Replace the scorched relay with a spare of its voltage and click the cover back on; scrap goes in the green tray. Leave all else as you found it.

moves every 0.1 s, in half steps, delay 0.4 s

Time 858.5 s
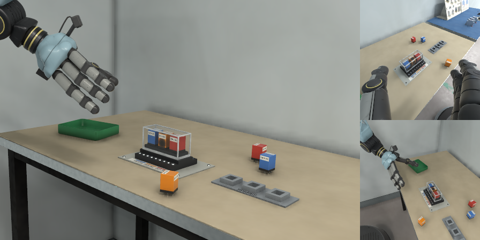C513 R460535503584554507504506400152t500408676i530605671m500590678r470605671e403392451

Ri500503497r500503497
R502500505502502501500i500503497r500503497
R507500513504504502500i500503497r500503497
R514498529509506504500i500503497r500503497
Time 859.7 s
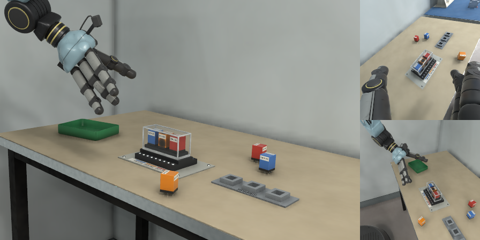C513 R468535519579561505486525404152t500407676i530617664m500590678r470617664e407394454

R513504473547546530500i500505496r500505496
R512506475545546531500i500504496r500504496
R510510476542548532500
R511514479542550532500i500503497r500503497
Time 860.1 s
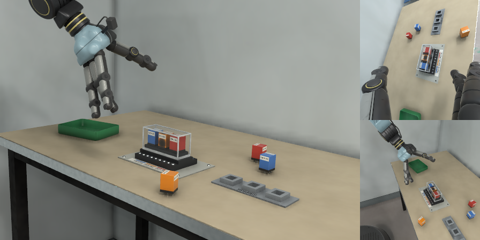C513 R474535517565575507448551432152t500407676i530621661m500590678r470621661e409391444

R510516480540550531500i500503497r500503497
R512520481539552530500
R515524483536552531500
R528526494535554533500
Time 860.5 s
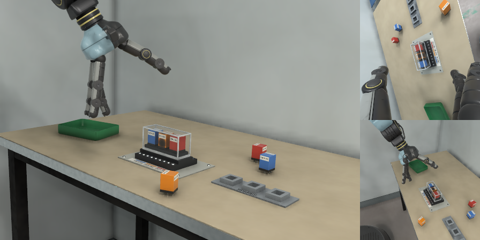C513 R475537513553584511422553468152t500407676i530621660m500590678r470621660e409389438

R544528511533554532500
R556530521530552529500t500504500m500496500
R558528522525548526500t500505502i500503497m500493503r500503497
R552522517521542521500t500515505i500501499m500475506r500501499
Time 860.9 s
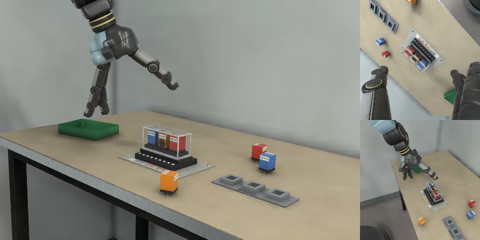C513 R478541509539590518408537515152t500407676i530621661m500590678r470621661e412388434

R546518512516532517500t500501499i500504496m500500499r500504496
R533514510512522513500t500507502i500503497m500489502r500503497
R521508506507514508500t500494497i500506495m500512496r500506495
R510504503504508504500i500505496m500508497r500505496
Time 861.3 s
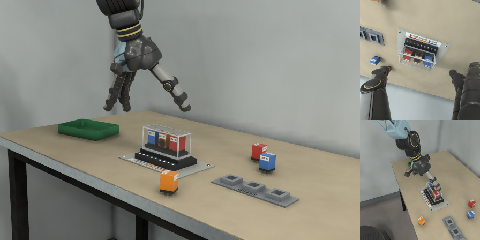C513 R489547513529593525417511554151t500411677i530620661m500585680r470620661e426393435

hold
R500500500i500503497r500503497
hold
Rt500501500
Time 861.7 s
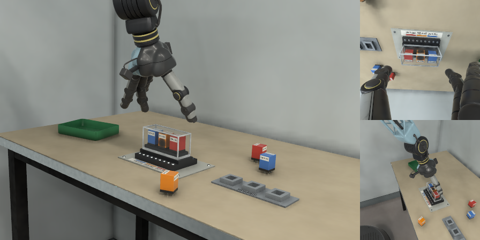C513 R495550515525593527426500567142t500415678i530620661m500580681r470620661e435396434

R500506500t500503500m500498501
R500514500t500507502i500497503m500490503r500497503
R501528503499498497500t500502500i500500501m500497501r500500501
R504544506t500505502i500496503m500490502r500496503
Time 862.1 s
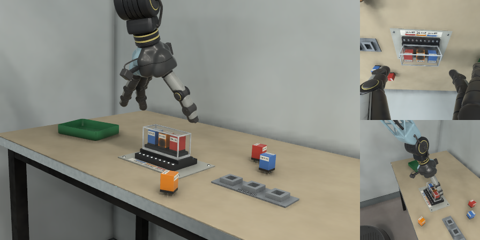C513 R495550515525593528426500567152t500411676i530624657m500586678r470624657e436397434

R502554505t500498499i500501499m500504498r500501499
R503554504
R500542500t500500499m500503498
R500528500t500505499m500496499
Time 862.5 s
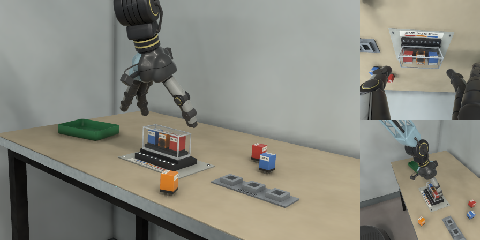C513 R496554515525593528425501567142t500416677i530624658m500581680r470624658e437398437

R500516500t500509500m500492500
R500506500t500511500m500490500
Rt500509500m500490500
Rm500496500
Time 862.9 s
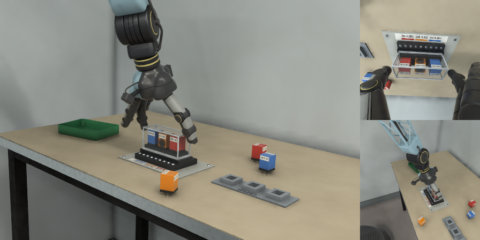C513 R496564516525593528425501566143t500415676i530622659m500582678r470622659e439402446

Rt500500501m500491501
Rt500513503i500499501m500470502r500499501
Rt500527503i500495504m500451498r500495504
Rt500532502i500491507m500448496r500491507
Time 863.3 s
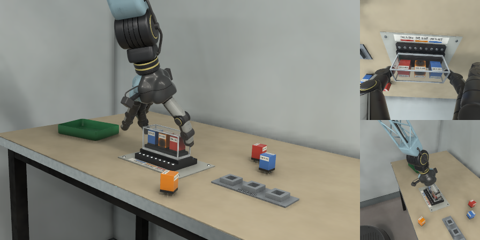C513 R496566516526593528425501567124t500425676i530622659m500573678r470622659e439404448

Rt500534500i500491507m500446493r500491507
R501494498t500535500i500492506r500492506
R501482498t500534500i500492505r500492505
R501460498i500493504r500493504
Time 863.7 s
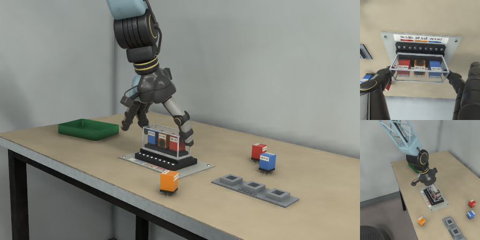C513 R496566516526593527425501567121t500425677i530619662m500570679r470619662e439403448

R498440499i500494504r500494504
R499424506i500493504r500493504
R497410519t500533501m500447494
R492434547t500531501i500497501m500450495r500497501e494488472
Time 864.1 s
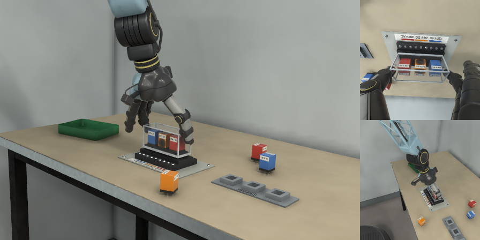C513 R496563516526593527425501567120t500426677i530608670m500570679r470608670e439403447

R487482585t500530501i500497501m500452496r500497501
R483522610t500529501i500497501m500453496r500497501
R481530620t500532501i500496502m500449495r500495502
R481530615t500534501i500495502m500447494r500495502
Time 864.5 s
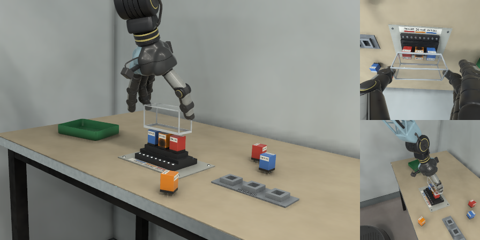C513 R496547518526592528426501567120t500426677i530601674m500569679r470601674e435397436

R481534614
R484550595t500535501i500498501
R490566560
R495574529
